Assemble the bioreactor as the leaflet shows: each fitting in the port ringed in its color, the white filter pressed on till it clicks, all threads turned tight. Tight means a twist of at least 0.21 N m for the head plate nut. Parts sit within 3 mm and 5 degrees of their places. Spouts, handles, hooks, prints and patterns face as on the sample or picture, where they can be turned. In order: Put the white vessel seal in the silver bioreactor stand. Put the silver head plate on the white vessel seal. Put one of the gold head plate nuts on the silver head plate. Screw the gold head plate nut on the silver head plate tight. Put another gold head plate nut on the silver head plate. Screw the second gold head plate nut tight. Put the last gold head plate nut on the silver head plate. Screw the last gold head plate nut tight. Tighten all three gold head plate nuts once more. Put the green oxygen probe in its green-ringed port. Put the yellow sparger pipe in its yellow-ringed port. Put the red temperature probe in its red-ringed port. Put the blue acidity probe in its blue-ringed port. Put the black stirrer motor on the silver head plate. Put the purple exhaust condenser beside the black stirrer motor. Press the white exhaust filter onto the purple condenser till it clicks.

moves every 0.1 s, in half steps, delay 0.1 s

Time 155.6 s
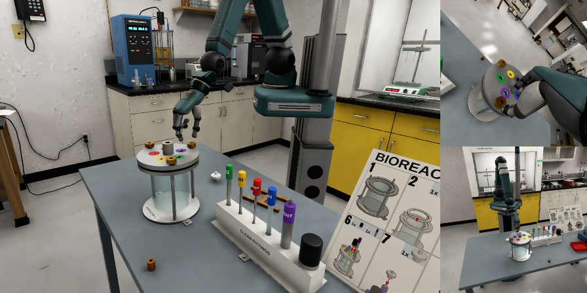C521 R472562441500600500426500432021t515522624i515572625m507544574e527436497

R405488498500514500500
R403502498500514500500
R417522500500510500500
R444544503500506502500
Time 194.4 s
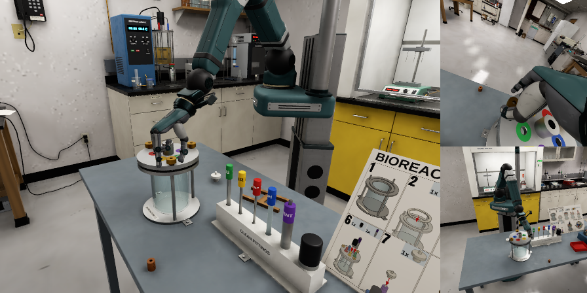C521 R467570408511595469411496454029t517516622i513577629m507543571e518450479

Rt499504501m500500502
Rm500500502
Rt500503500m499501502
Rt500502501
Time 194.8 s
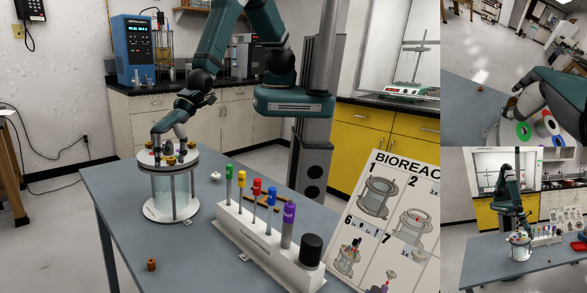C521 R467570408511595469411496454027t516519623i513580629m506543574e518450479

Rt500502501
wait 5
Rt500501500
hold
hold
R500496502
R502480512502502500500t499500500
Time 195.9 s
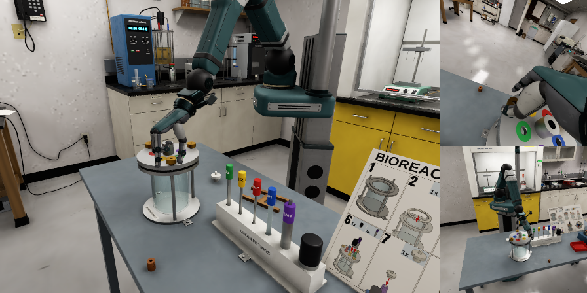C521 R467570408511595469411496454025t516521624i513580629m506544574e518450479

R503466522502500500500
R502460516505492507500
R501466504510480513500
R501480496514476516500
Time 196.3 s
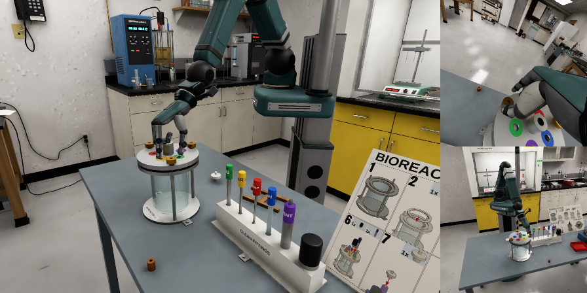C521 R467563411509596473413494451025t515521624i513579629m506544574e521445483

R503492496516474516500
R504496498516474516500
R501498496514474518500
R503500496514474518500
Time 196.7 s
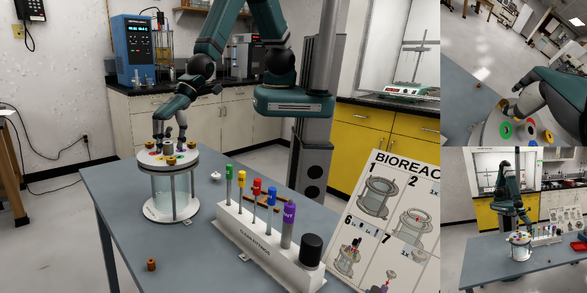C521 R467561411502599484424491436025t515521624i513579629m506544574e522445484

R504500498514474516500
R504500498514474516500
R504500498514474516500
R504500498516472516500
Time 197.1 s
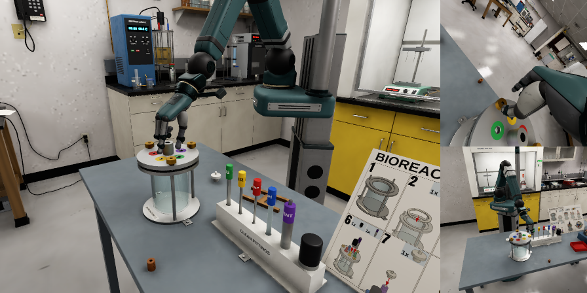C521 R467561411491599494440490421025t515521624i513579629m506544574e523445483

R504500498514472518500
R504502498514474518500
R504506499514474516500
R504520499512476515500
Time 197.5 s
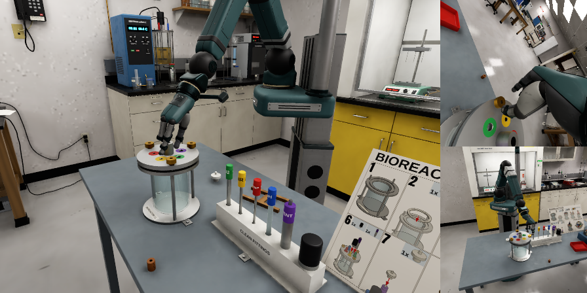C521 R468562411478598502459493409025t515521624i513579629m506544574e523445482

R504534499510480513500
R502538500
R500532498502496502500
R500520500
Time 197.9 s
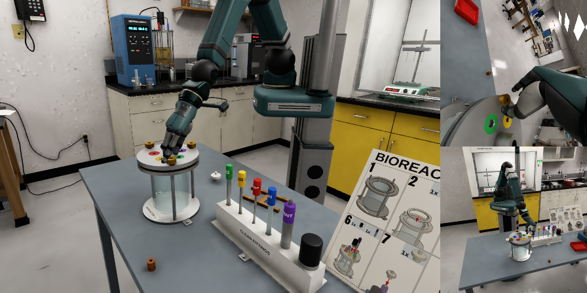C521 R468568410469595505472496404025t515521624i513579629m506544574e522448479

hold
hold
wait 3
Rt500503500i500520496
Ri501522496
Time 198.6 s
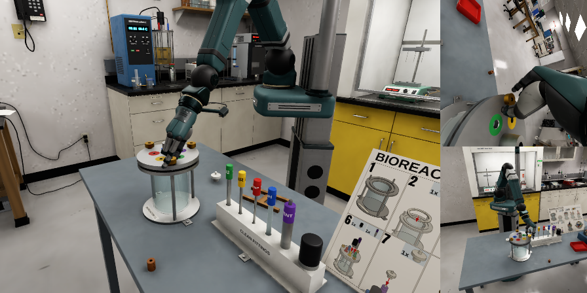C521 R468570410469595506473497404025t515521624i513580629m506544574e521449478

Rt500503500
Rt500503500
Rt500503500
hold
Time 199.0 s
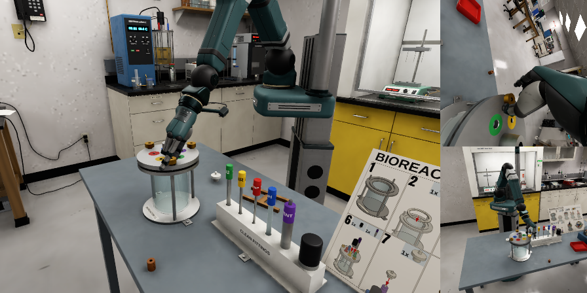C521 R468570410469595506473497404030t515526624i514597626m506544574e521449478

Rt500498500i500508497
Rt501506499i500501500m500500499
Rt502517495i500488502m501500497
Rt503528490i501473503
Rt503529489i501472502m500500497
Ri501479500m500500497
Rt504529490i502480496m500500497
